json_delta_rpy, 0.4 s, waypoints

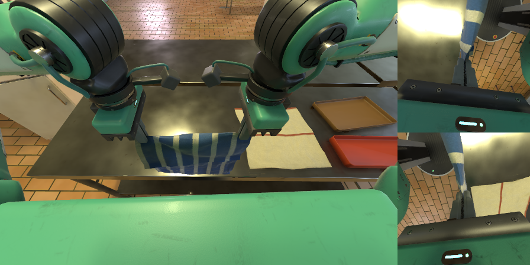R 307 -117 315, 1 1 -100, 100 -1 1, 3. L 307 125 313, 1 0 -100, -100 0 -1, 2. Base. Camera 126 -2 585, 57 -2 -82, -3 -100 0

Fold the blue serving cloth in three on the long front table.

{"right": {"position": {"x": -12.8, "y": 0.0, "z": 11.4}, "rotation": {"roll": 0.0, "pitch": 0.5, "yaw": 0.0}, "grip": 0.05}, "left": {"position": {"x": -12.6, "y": -0.5, "z": 11.2}, "rotation": {"roll": 0.0, "pitch": 0.4, "yaw": 0.0}, "grip": 0.03}, "base": {"forward": -0.7, "left": 0.0, "turn_left": 0.0}}
